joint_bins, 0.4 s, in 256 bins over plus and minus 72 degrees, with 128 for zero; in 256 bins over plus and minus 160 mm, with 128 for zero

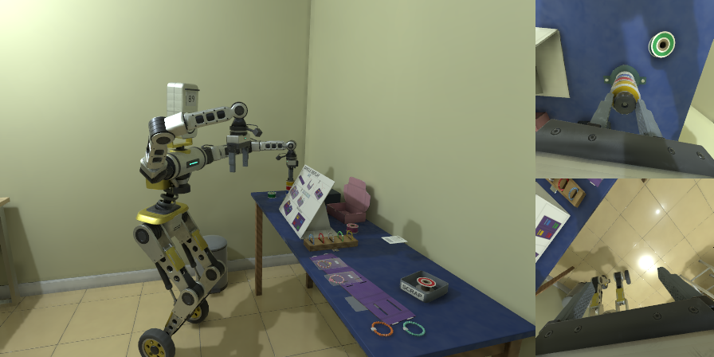R joints 140 34 -124 70 -52 103 -152, 475 -259 363, 0 0 -100, 0 -100 0, 110. L joints 103 64 -102 58 -85 93 -165, 481 531 145, 0 0 -100, -37 93 0, 39. Torso joints 332. Base. Camera 943 -1330 589, -31 92 -23, 95 32 1

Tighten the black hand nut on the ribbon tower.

128 128 128 128 128 128 128 255 128 128 128 128 127 128 133 110 128 128 128 128
